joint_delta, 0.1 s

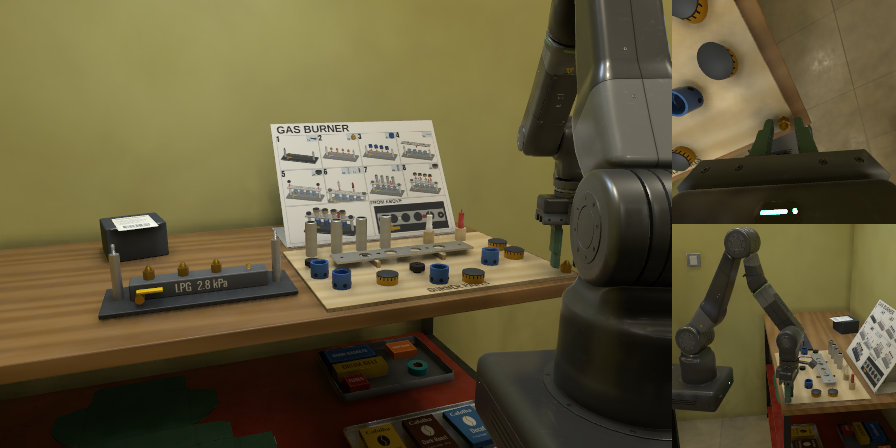R joints 10 38 103 0 39 -4, 457 -136 29, 0 0 -100, -11 -99 0, 29. Torso joints 435. Base. Camera -409 337 325, 97 -6 -24, -6 -100 -1

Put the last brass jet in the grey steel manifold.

R500506503500491500500 B500500500
